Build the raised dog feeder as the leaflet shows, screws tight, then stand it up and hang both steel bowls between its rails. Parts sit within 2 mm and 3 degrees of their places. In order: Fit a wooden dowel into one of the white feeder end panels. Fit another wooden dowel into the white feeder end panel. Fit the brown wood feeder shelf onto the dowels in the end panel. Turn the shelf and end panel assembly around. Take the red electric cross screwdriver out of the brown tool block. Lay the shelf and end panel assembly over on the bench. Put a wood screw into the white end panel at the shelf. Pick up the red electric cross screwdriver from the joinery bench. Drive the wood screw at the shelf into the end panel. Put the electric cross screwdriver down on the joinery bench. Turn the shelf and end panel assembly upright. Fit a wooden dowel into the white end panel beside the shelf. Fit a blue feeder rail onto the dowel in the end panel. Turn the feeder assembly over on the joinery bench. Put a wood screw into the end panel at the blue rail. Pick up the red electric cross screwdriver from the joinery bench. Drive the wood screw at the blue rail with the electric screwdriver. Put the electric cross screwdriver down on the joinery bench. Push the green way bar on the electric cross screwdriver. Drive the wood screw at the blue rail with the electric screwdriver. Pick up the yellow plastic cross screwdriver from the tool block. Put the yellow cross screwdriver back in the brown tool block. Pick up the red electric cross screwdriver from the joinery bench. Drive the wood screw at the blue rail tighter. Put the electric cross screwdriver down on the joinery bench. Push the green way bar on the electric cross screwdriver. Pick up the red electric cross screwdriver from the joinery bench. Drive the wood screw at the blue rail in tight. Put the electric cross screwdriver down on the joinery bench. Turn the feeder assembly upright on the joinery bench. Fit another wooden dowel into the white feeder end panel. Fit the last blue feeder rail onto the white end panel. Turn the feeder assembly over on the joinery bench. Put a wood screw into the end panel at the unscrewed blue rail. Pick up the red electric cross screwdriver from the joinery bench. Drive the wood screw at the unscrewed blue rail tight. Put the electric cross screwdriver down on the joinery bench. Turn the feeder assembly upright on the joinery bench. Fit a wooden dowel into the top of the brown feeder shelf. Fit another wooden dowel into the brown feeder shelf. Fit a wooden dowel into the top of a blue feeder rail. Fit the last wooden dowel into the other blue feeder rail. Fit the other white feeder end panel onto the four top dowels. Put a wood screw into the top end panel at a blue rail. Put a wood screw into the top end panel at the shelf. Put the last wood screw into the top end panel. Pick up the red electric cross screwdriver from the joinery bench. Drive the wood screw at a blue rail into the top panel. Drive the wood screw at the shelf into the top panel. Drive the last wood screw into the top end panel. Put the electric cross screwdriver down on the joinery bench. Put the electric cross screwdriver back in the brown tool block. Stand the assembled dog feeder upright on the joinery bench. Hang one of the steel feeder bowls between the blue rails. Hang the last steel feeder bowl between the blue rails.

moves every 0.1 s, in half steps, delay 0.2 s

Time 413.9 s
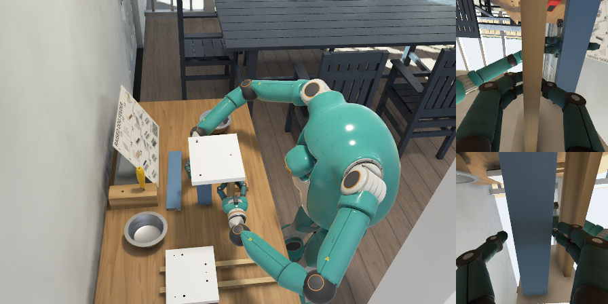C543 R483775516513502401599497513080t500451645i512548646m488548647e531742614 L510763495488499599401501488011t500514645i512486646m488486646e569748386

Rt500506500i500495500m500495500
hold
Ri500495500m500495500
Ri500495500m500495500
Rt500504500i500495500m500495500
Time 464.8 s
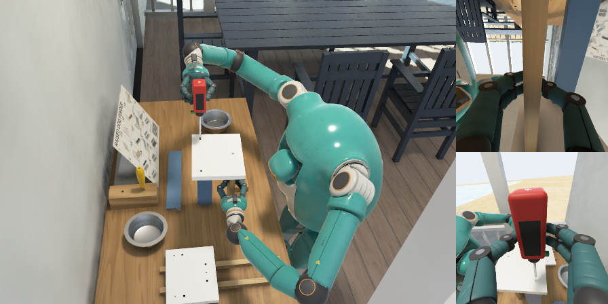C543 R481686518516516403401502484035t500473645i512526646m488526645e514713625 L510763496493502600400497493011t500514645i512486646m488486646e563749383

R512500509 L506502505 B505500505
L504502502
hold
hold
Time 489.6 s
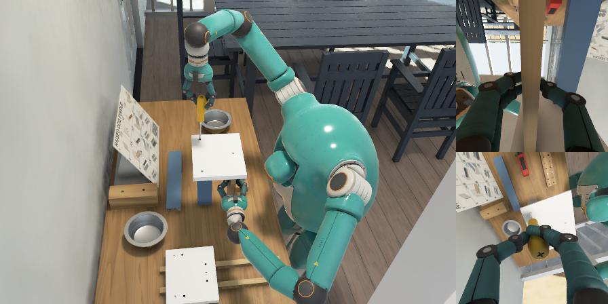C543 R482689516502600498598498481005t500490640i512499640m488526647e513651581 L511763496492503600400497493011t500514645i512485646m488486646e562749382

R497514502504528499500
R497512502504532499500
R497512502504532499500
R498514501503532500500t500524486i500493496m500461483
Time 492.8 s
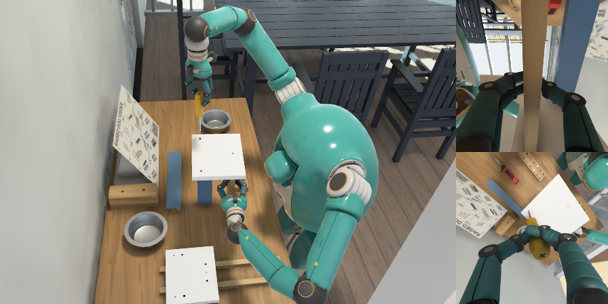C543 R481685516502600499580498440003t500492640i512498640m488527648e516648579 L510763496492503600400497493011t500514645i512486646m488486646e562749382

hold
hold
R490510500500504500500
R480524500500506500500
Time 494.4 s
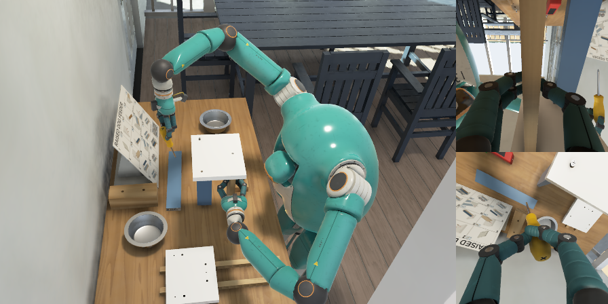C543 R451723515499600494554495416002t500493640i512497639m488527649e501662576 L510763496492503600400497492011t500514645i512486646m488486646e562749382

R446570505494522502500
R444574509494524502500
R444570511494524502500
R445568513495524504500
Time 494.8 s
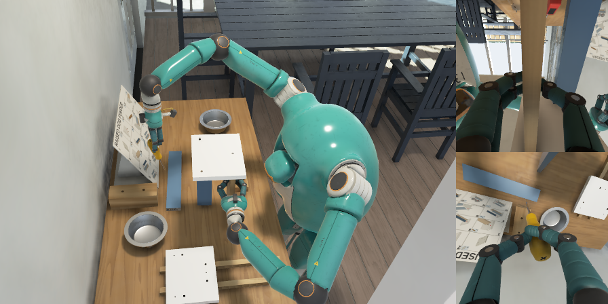C543 R439739516498600490539492408002t500493640i512497639m488527649e496669572 L510763496492503600400497492011t500514645i512486646m488486646e562748382

R451562511495522504500
R458550511497520502500
R470538507498514501500
R481526504498508501500
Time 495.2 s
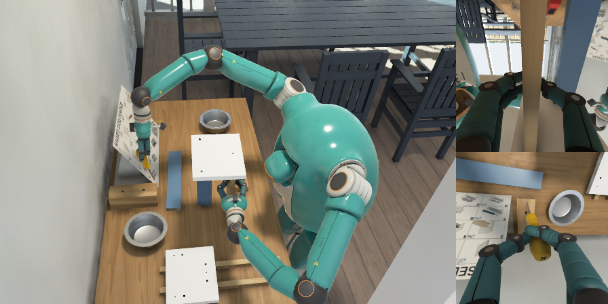C543 R427752518494599487523489403002t500493640i512497639m488527649e490679570 L510763496492503600400497492011t500514645i512486646m488486646e562748382

R490512503
R496506501498502501500
hold
hold
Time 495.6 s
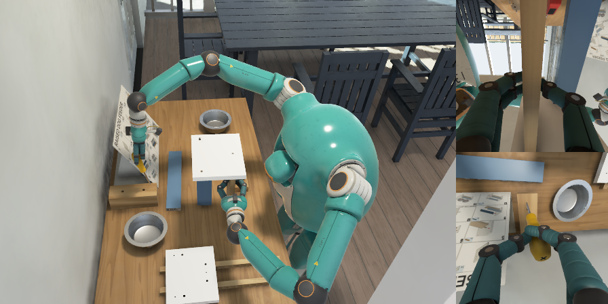C543 R424757519493599487517488402002t500493640i512497639m488527649e488684568 L510763496492503600400497492011t500514645i512486646m488486646e562748382

hold
hold
hold
hold
R501498502
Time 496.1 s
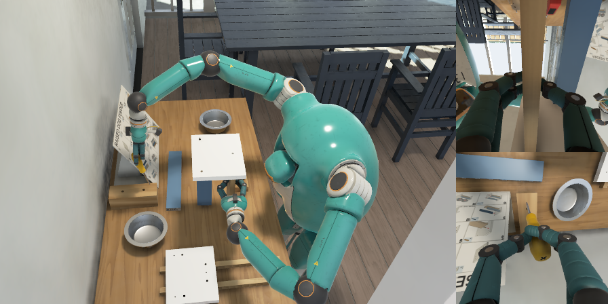C543 R423758519493599486517488402002t500493640i512497639m488527649e488684568 L510763496492503600400497492011t500514645i512486646m488486646e562748382

R501496502
hold
hold
hold
R501502502500500503500
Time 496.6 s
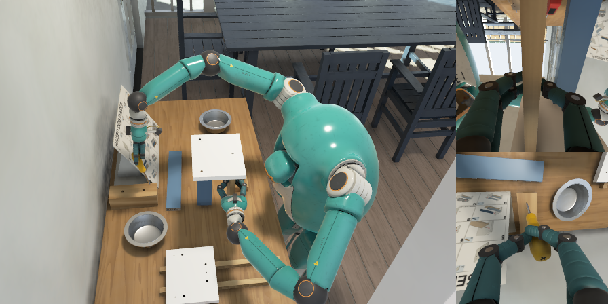C543 R424757519493599486517488402002t500493640i512497639m488527649e488684569 L510763496492503600400497492011t500514645i512486646m488486646e562748382

R501504502498500507500
R502506503495500511500
R505508504493500515500
R505510504493500518500
R505510504493500518500
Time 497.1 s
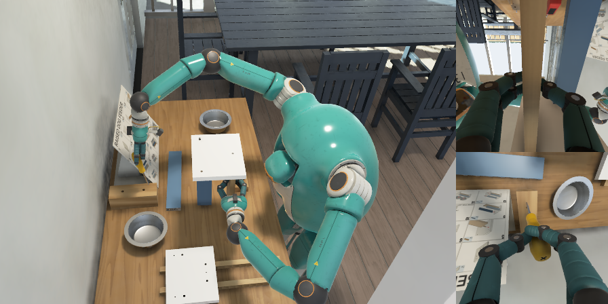C543 R424758519489598485517487402002t500493640i512497639m488527649e489682571 L510763496492503600400497492011t500514645i512486646m488486646e562748382

R504510505493500515500
R504508505494500512500
R504504502496500508500
hold
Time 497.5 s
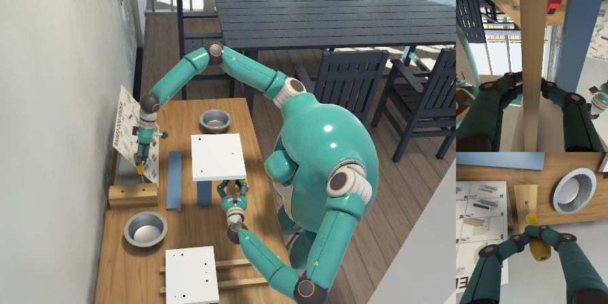C543 R424760520477595480519484403002t500493640i512497639m488527649e491679578 L510763496492503600400497492011t500514645i512486646m488487646e562748382

hold
hold
hold
R500502500
R500504500
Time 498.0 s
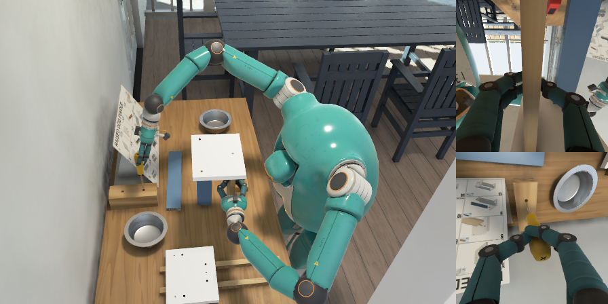C543 R424761520473594478520483403002t500493640i512497639m488527649e492678580 L510763496492503600400497492011t500514645i512486646m488486646e562748382

R500508500
R502510499
R503512500
R501514502
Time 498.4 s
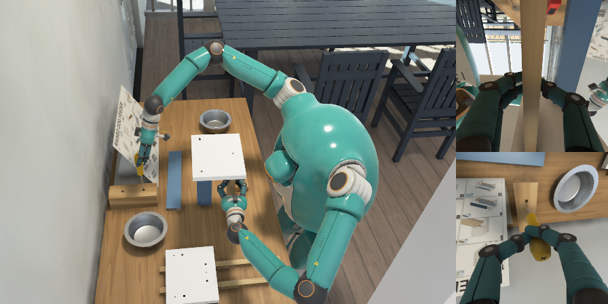C543 R424762520473594478520483403002t500493640i512497639m488527649e492679579 L510763496492503600400497492011t500514645i512486646m488486646e562748382

R500518500
R500520500
R500524500
R500530500
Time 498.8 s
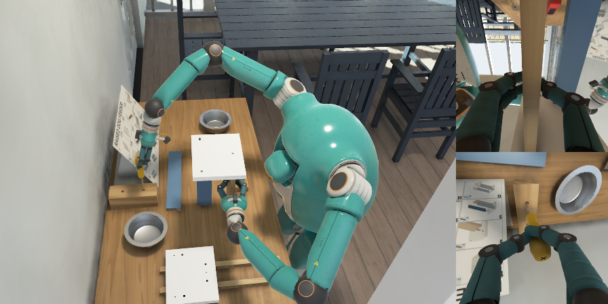C543 R425766520473594478520483403002t500493640i512497639m488527649e491680579 L510763496492503600400497492011t500514645i512486646m488487646e562748382

R500530500
R501530502
R500528500
R500524500e496506491
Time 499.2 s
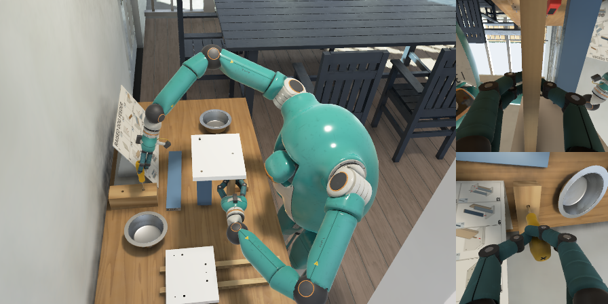C543 R425772520473594478519483403002t500493640i512497639m488527649e490683578 L510763496492503600400497492011t500514645i512486646m488486646e562748382

R500518500
R500514500
R501510502
R501506502
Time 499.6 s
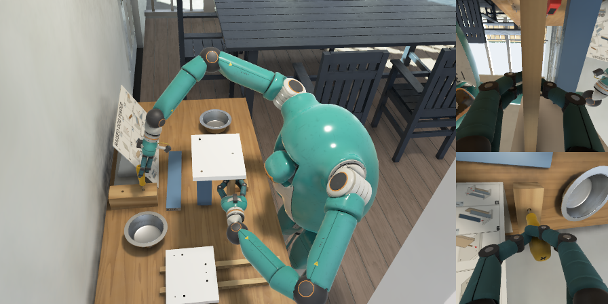C543 R425777520473594478520483403002t500493640i512497639m488527649e489685577 L510763496492503600400497492011t500514645i512486646m488486646e562749382

hold
hold
R502500499t500519489i500493496m500467488
Rt500507497i500497499m500488498
Rt500499500i500501500m500501500
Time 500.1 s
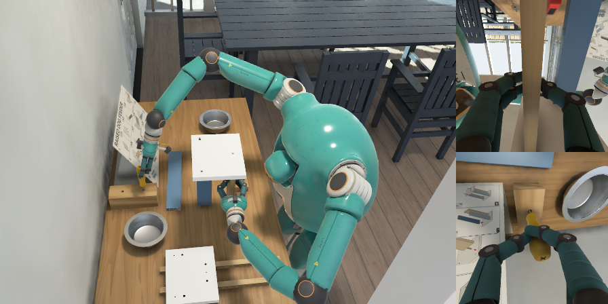C543 R425778520473594478519483403002t500493640i512497639m488527649e489685576 L510763496492503600400497492011t500514645i512486646m488486646e562748382

Rt500498500i500502500m500502500
Rt500497500i500503500m500503499
Rt500497500i500504500m500503499
Rt500484503i500523505m500508498
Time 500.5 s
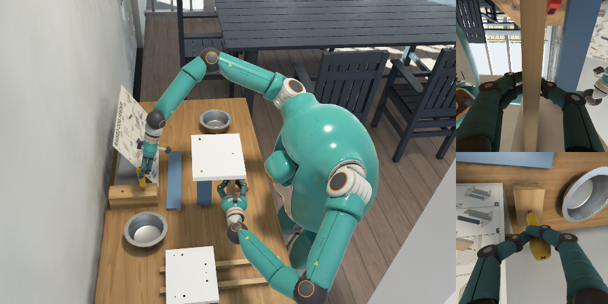C543 R425778520473594478519483403007t500490641i512499640m488530649e489685576 L510763496492503600400497492011t500514645i512486646m488486646e562749382

Rt500474504i500534506m500514498
Rt500476504i500532505m500509498
Rt500484502i500521502m500503499
Rm500498500
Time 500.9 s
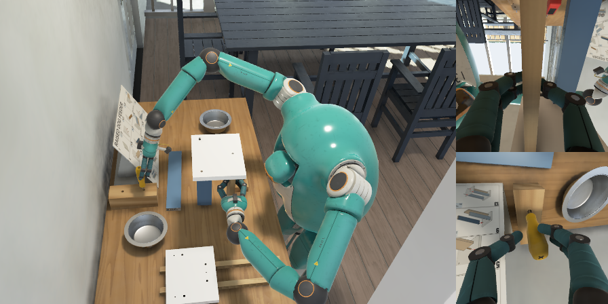C543 R425778520473594478520483403043t500471644i512523645m488540647e489685576 L510763496492503600400497492011t500514645i512486646m488486646e562749382

Ri500505500
Rm500498500
Rt500499500
hold
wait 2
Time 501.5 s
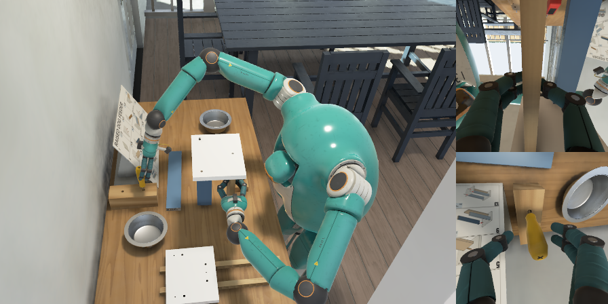C543 R425778520473594478519483403061t500460645i512538646m488539647e489685576 L510763496492503600400497492011t500514645i512486646m488486646e562749382

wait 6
R500498500
R500494500
R500482500
R500468500
R500454500
R500446500
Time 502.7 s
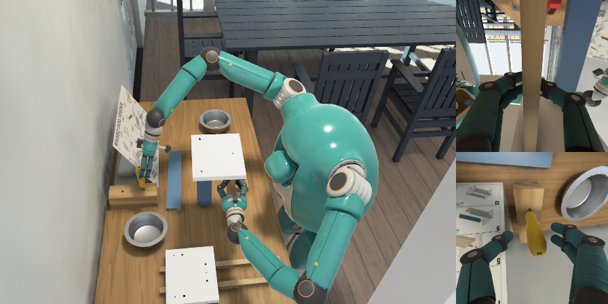C543 R425776520473594478520483403061t500460645i512538646m488539647e489685577 L510763496492503600400497492011t500514645i512486646m488486646e562749382

R500440500
R500438500
R500448500
R500464500
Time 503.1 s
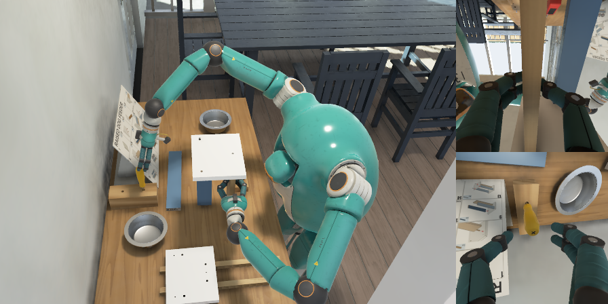C543 R425764520473594478520483403061t500460645i512538646m488539647e491679579 L510763496492503600400497492011t500514645i512486646m488486646e562749382

R500480500
hold
hold
hold
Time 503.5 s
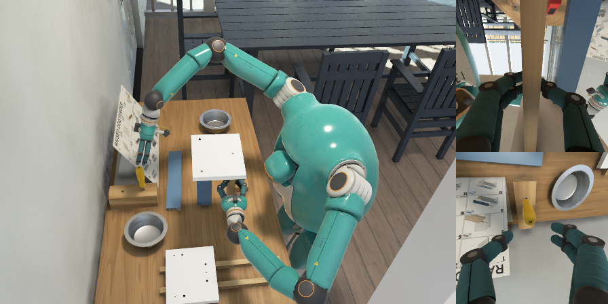C543 R425757520473594478520483403061t500460645i512538646m488539647e493676580 L510763496492503600400497492011t500514645i512486646m488486646e562749382

R499504498502504496500t500505500i500495500m500495500
R495506496506510491500
R492510493510518483500t500505500m500495500
R488512491514526475500t500504499i500497500m500496499
R487516489516530471500t500513498i500490499m500490499
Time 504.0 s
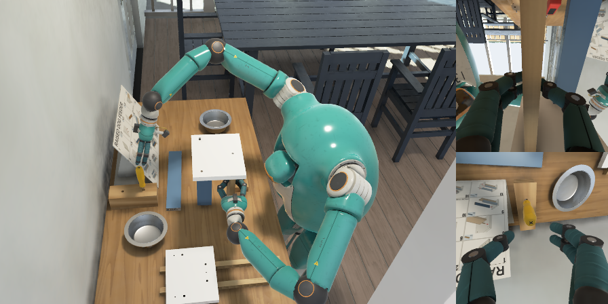C543 R424758520476595481516484402055t500463645i512535646m488536647e492677577 L510763496492503600400497492011t500514645i512486646m488487646e562749382

R490520490517528473500t500504500i500497500m500496500
R494528492513522478500t500497501i500501501m500501501
R495538494509514486500
R496546498505508494500m500503500
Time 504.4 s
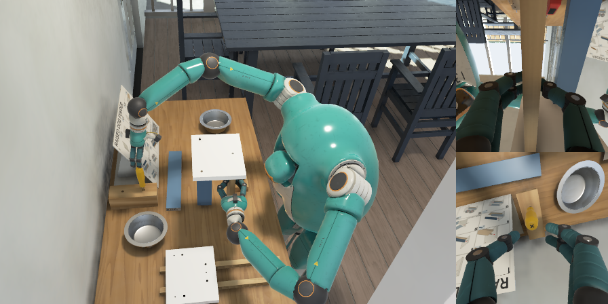C543 R422761519493600495494495400039t500472644i512529646m488529646e487685562 L510763496492503600400497492011t500514645i512486646m488486646e562749382

R499550498
R498546501500500500500
R500538500
R500526500
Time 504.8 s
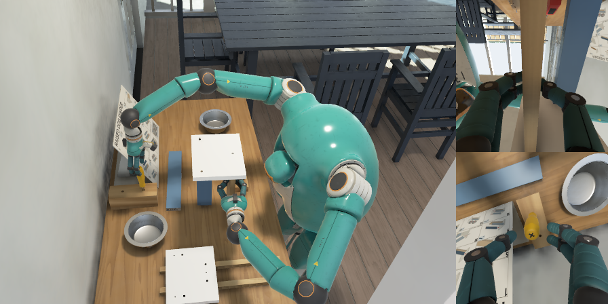C543 R422771518500600500486500401049t500466646i512532647m488532647e485695555 L510763496492503600400497492011t500514645i512486646m488486646e562748382

R500514500
hold
hold
hold
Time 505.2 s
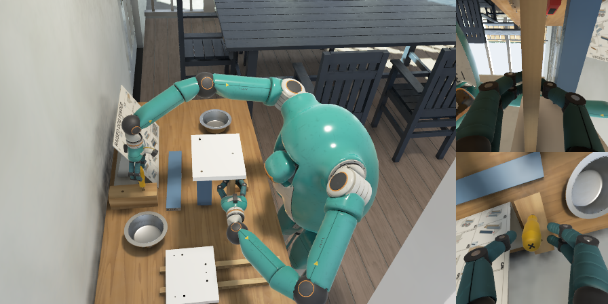C543 R422777518500600500487500401049t500466646i512532647m488533647e484698554 L510763496492503600400497492011t500514645i512486646m488487646e562748382

Rt500505500i500494500m500495500
hold
Rt500505500i500494500m500495500
Rt500505500i500494500m500495500
Rt500505500i500494500m500495500
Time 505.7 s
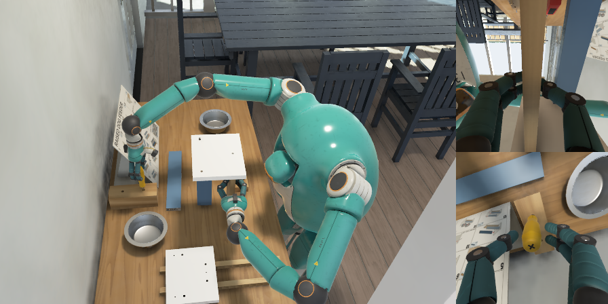C543 R422777518500600500487500401040t500470646i512527647m488528647e484698554 L510763496492503600400497492011t500514645i512486646m488486646e562749382

Rt500505500i500494500m500495500
Rt500505500i500494500m500495500
Rt500505500i500494500m500495500
Rt500505500i500494500m500495500
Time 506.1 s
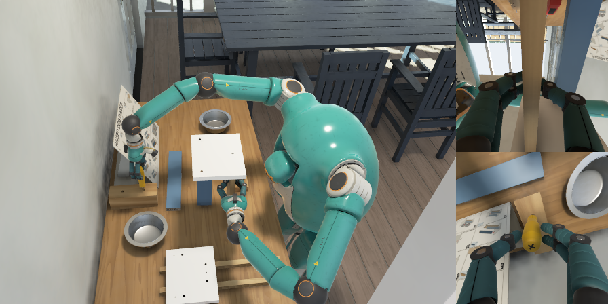C543 R422777518500600500487500401030t500475646i512521647m488523647e484698554 L510763496492503600400497492011t500514645i512486646m488486646e562749382

Rt500501500i500499499m500495500
Ri500499499m500498500
Rt500507498i500493498m500496499
Rt500513495i500489496m500492497
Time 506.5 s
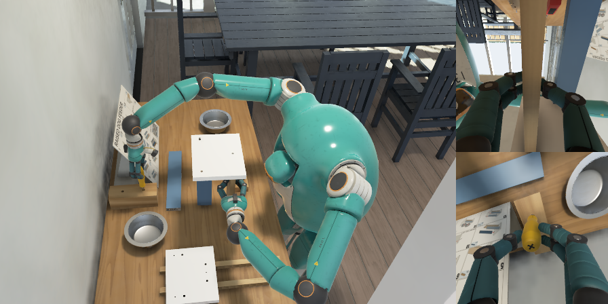C543 R422777518500600500487500401024t500478646i512519647m488519647e484698554 L510763496492503600400497492011t500514645i512486646m488486646e562749382

hold
Rt500512496i500490497m500492497
Ri500490497
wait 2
R502500499500498500500
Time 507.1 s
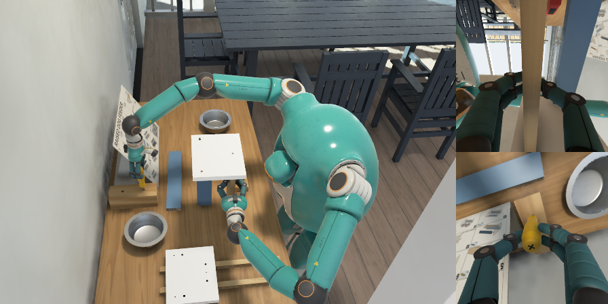C543 R422777518500600500487500401021t500480645i512517647m488519646e484698554 L510763496492503600400497492011t500514645i512486646m488486646e562749382

R503498498500490500500
R503498498500472500500
R503498498500452500500
R503500500502430499500
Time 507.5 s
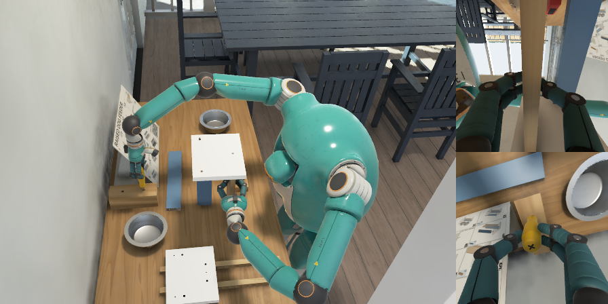C543 R422777517500600500492499400021t500480645i512517647m488519646e484698554 L510763496492503600400497492011t500514645i512486646m488486646e562749382

R503500500500416500500
R500500500500410500500t500513495i500489497m500491497
R500498500500410500500t500515494i500488496m500489496
R500498500500410500500t500517494i500487496m500488496
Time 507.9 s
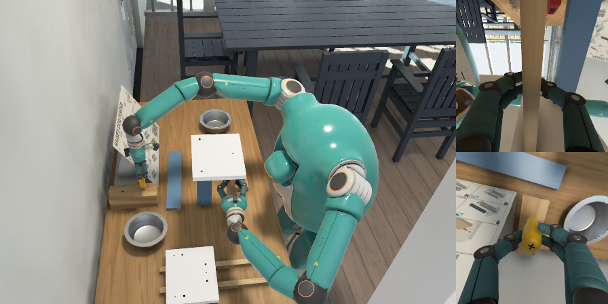C543 R422777517500600499545500411021t500480645i512517647m488519646e484698556 L510763496492503600400497492011t500514645i512486646m488486646e562749382

R500500500500408500500i500487495
R500500500502408499500t500516494
R500500500502410499500
R500500500500408500500e500502500
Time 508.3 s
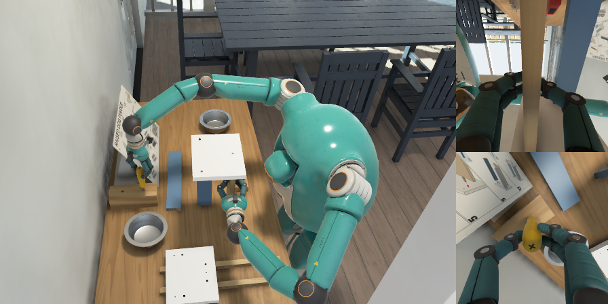C543 R422777517500600500594500466020t500480645i512516647m488519646e484701557 L510763496492503600400497492011t500514645i512486646m488486646e562749382

R501500502500408500500
R500498500500412500500
R500502500499418498500
R500502500500440500500
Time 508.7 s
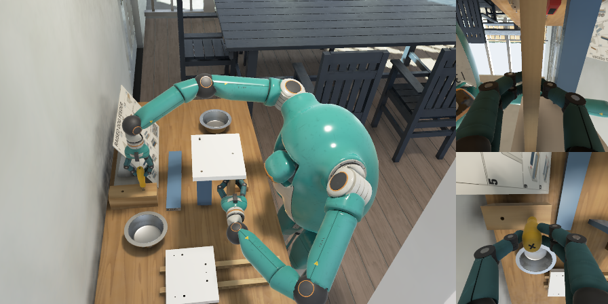C543 R422777517500600500595500533020t500480645i512516647m488519646e483702558 L510763496492503600400497492011t500514645i512486646m488487646e562748382

R500500500500460500500
R500500500500480500500
R500500500
hold
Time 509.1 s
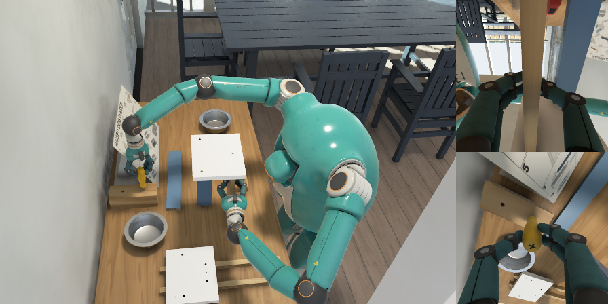C543 R422777517500600500579500561020t500480645i512516647m488519646e483703558 L510763496492503600400497492011t500514645i512486646m488486646e562748382

hold
Rt500512496i500491497m500490497
Rt500504499i500497499m500497499
Rt500499500i500501500m500501500
Rt500498500i500502500m500502500
Rt500497500i500503500m500503500
Rt500496500i500504500m500504500
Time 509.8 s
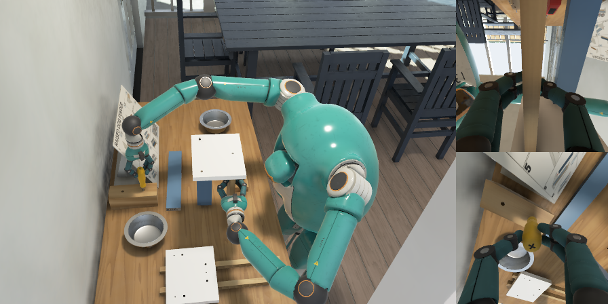C543 R422777517500600500579500561023t500479646i512518647m488520647e483703558 L510763496492503600400497492011t500514645i512486646m488486646e562748382

Rt500488500i500514500m500512500
Rt500487500i500516500m500513500
Rm500511500
hold
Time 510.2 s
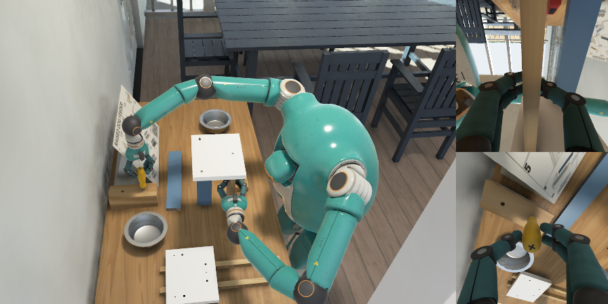C543 R422777517500600500579500561033t500473646i512523647m488525647e483703558 L510763496492503600400497492011t500514645i512486646m488486646e562748382

hold
hold
hold
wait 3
R500496500 Li500531482
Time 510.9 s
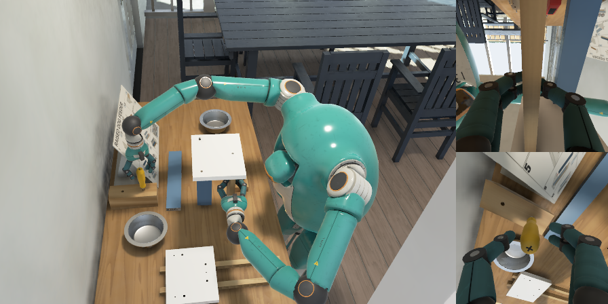C543 R422777517500600500579500561055t500464646i512536647m488536647e483703558 L510763496492503600400497492011t500514645i512486646m488486646e562748382

R500484500
R500468500
R502446499
R502430499
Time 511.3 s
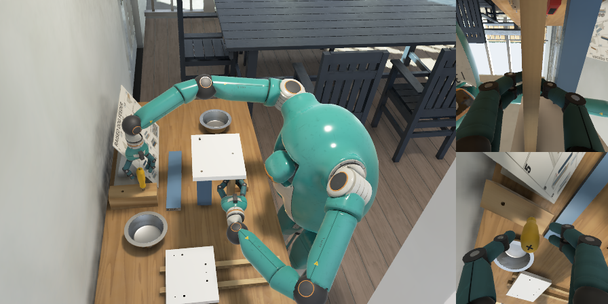C543 R422775517500600500579500561055t500464646i512536647m488536647e483702558 L510763496492503600400497492011t500514645i512486646m488487646e562748382

R500438500
R501460502
R500480500
hold
